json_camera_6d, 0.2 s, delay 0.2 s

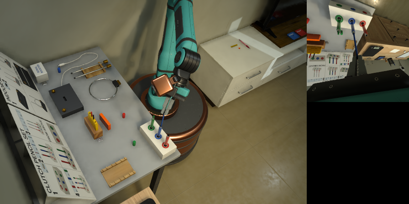R 47 39 1141, -38 90 23, 88 43 -20, 4. Camera 1152, 12 -61 -78
{"arm": {"position": [0.047, 0.039, 1.141], "rotation": [0.279, -0.127, 0.952, 0.882, 0.427, -0.202], "gripper": 0.004}}

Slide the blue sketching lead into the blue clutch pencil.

{"arm": {"position": [0.040, 0.076, 1.187], "rotation": [0.279, -0.127, 0.952, 0.882, 0.426, -0.201], "gripper": 0.000}}
